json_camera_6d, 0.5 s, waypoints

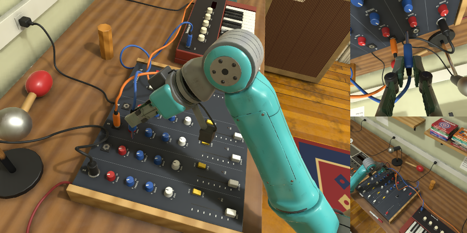R -76 -1 520, -69 34 64, -43 53 -73, 14. Camera 576, 12 -63 -77
{"arm": {"position": [-0.076, -0.001, 0.520], "rotation": [0.589, 0.778, 0.218, -0.428, 0.529, -0.733], "gripper": 0.014}}

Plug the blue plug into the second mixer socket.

{"arm": {"position": [-0.133, 0.025, 0.525], "rotation": [0.616, 0.658, 0.433, -0.314, 0.710, -0.631], "gripper": 0.000}}
